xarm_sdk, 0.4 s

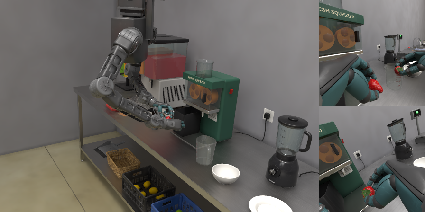R 344 -180 206, 12 85 -52, 99 -7 11, 24, tips 15 27 125, 24 66 125, 6 66 125, -10 40 64. L 266 -72 203, 46 -48 -75, -89 -26 -38, 25, tips 15 -26 124, 24 -67 126, 6 -66 125, -10 -41 65. Base. Camera 531 -1883 941, -17 93 -34, 98 19 5
right.set_servo_cartesian([344.0, -180.0, 205.6, 168.0, -57.8, 96.3])
right.set_gripper_position(211)
right.move_thumb(15.0, 27.0, 124.7)
right.move_index(23.9, 65.6, 125.2)
right.move_middle(6.1, 66.2, 125.2)
right.move_ring(-10.2, 40.3, 64.3)
left.set_servo_cartesian([265.8, -72.4, 203.2, -153.0, -33.2, -89.5])
left.set_gripper_position(220)
left.move_thumb(14.9, -26.4, 124.3)
left.move_index(23.8, -66.8, 125.6)
left.move_middle(5.9, -65.6, 124.9)
left.move_ring(-9.8, -40.6, 65.1)
base.move(0.0, 0.0, 0.0)

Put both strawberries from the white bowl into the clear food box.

right.set_servo_cartesian([343.8, -180.6, 205.7, 167.9, -57.8, 96.2])
right.set_gripper_position(187)
right.move_thumb(15.2, 29.4, 124.2)
right.move_index(23.6, 64.6, 124.8)
right.move_middle(6.0, 64.7, 124.7)
right.move_ring(-10.2, 40.1, 63.7)
left.set_servo_cartesian([265.2, -73.0, 202.9, -153.0, -33.3, -89.5])
left.set_gripper_position(186)
left.move_thumb(15.4, -29.1, 124.1)
left.move_index(23.7, -64.6, 125.0)
left.move_middle(5.9, -64.6, 124.4)
left.move_ring(-9.7, -40.6, 64.8)
base.move(-92.4, 94.5, -0.1)
